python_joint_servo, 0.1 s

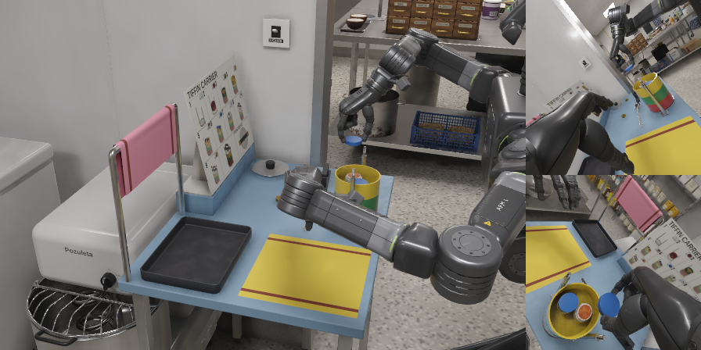R joints 106 41 -85 126 -106 77 -118, 405 -65 1060, 0 0 -100, 90 44 0, 25, tips 15 19 124, 15 73 125, 7 45 63, -10 42 56, -22 41 51. L joints 69 71 -62 94 144 -64 -71, 449 249 1029, 9 -49 -86, -15 85 -50, 96, tips 15 12 123, 21 -106 124, 4 -106 125, -13 -107 122, -28 -104 102. Torso joints 282. Base. Camera 234 1314 1642, 26 -85 -45, -96 -29 0
right.servo_j([1.849, 0.716, -1.481, 2.198, -1.854, 1.345, -2.052])
right.gripper.move(0.025)
right.move_thumb(0.015, 0.019, 0.124)
right.move_index(0.015, 0.073, 0.125)
right.move_middle(0.007, 0.045, 0.063)
right.move_ring(-0.010, 0.042, 0.056)
right.move_little(-0.022, 0.041, 0.051)
left.servo_j([1.201, 1.235, -1.086, 1.646, 2.509, -1.114, -1.243])
left.gripper.move(0.096)
left.move_thumb(0.015, 0.012, 0.123)
left.move_index(0.021, -0.106, 0.124)
left.move_middle(0.004, -0.106, 0.125)
left.move_ring(-0.013, -0.107, 0.122)
left.move_little(-0.028, -0.104, 0.102)
torso.move(0.282)
base.move(0.000, 0.000, 0.000)

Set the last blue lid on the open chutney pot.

right.servo_j([1.804, 0.711, -1.500, 2.235, -1.905, 1.314, -2.033])
right.gripper.move(0.010)
right.move_thumb(0.016, 0.028, 0.123)
right.move_index(0.016, 0.063, 0.123)
right.move_ring(-0.011, 0.042, 0.056)
right.move_little(-0.021, 0.041, 0.051)
